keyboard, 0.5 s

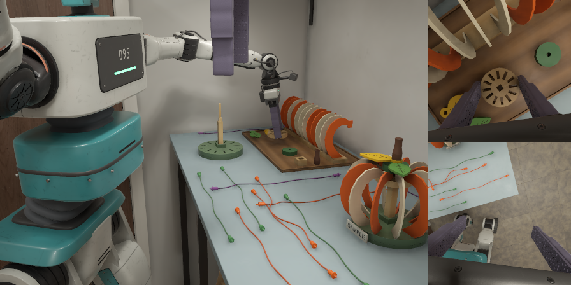R 24 55 547, 0 100 0, -21 0 -98, 128. L 229 407 1391, 17 98 -3, -21 0 -98, 72. Base. Camera 459, -1 30 95, 100 2 0

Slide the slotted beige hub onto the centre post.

L> a85 r82 s31 e3 x10
